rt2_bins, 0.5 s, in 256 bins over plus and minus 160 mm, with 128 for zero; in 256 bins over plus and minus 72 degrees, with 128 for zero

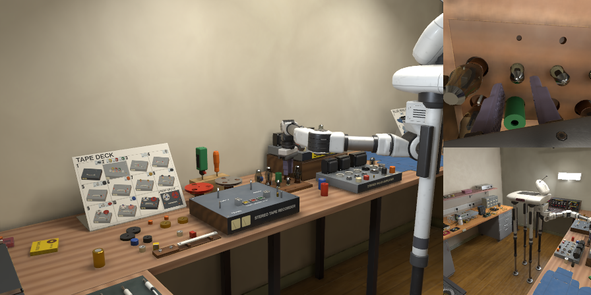R 816 117 82, 0 0 -100, -28 96 0, 33. Base. Camera -560 1444 610, 81 -55 -21, -57 -82 -3

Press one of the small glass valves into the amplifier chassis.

0 128 128 94 128 128 128 179 128 128 128
